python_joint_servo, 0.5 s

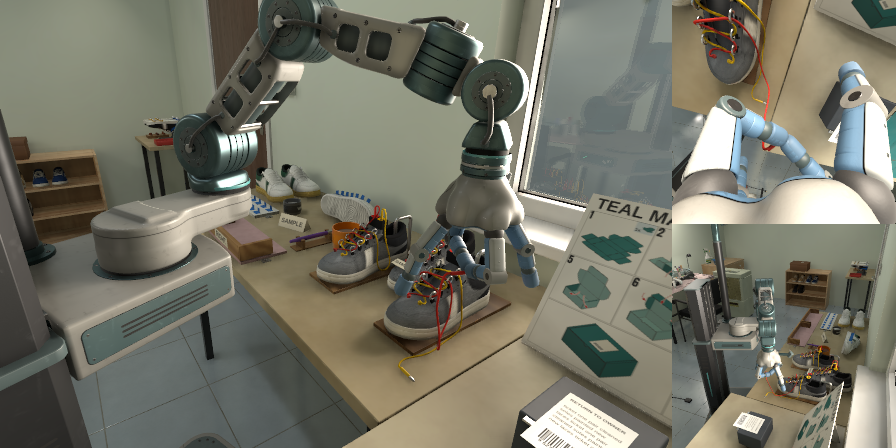R joints -2 85 39 76 1 66 54, 280 -458 183, 0 0 -100, -74 -68 0, 0, tips 0 -7 127, 98 0 156, 0 7 127, -97 0 156. Torso joints 595. Base. Camera -229 -583 456, 77 54 -35, 58 -82 0
arm.servo_j([-0.037, 1.488, 0.673, 1.319, 0.010, 1.150, 0.940])
arm.gripper.move(0.000)
arm.move_thumb(0.000, -0.007, 0.127)
arm.move_index(0.098, 0.000, 0.156)
arm.move_middle(0.000, 0.007, 0.127)
arm.move_ring(-0.097, 0.000, 0.156)
torso.move(0.595)
base.move(0.000, 0.000, 0.000)

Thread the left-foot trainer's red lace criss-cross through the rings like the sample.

arm.servo_j([-0.147, 1.386, 0.656, 1.371, 0.003, 1.116, 0.100])
arm.move_thumb(0.000, 0.001, 0.120)
arm.move_index(0.097, 0.000, 0.156)
arm.move_middle(0.000, -0.004, 0.116)
arm.move_ring(-0.096, 0.000, 0.157)
torso.move(0.591)
